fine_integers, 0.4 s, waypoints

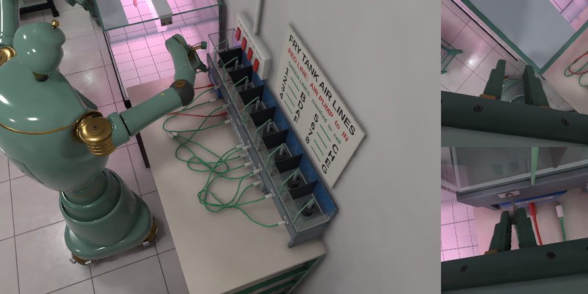R 670 -155 131, 49 -25 -83, -47 -88 -1, 11. L 434 237 382, 35 0 -94, 1 -100 0, 26. Base. Camera -192 -944 1351, 41 33 -85, 64 -77 2
66989,-15484,13091,28011,-7121,8520,1075,43440,23706,38247,30887,121,5636,2641,0,0,0

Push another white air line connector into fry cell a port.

68199,-16109,13110,28048,-7158,8605,0,43438,23693,38250,30891,120,5635,2641,3,26,3
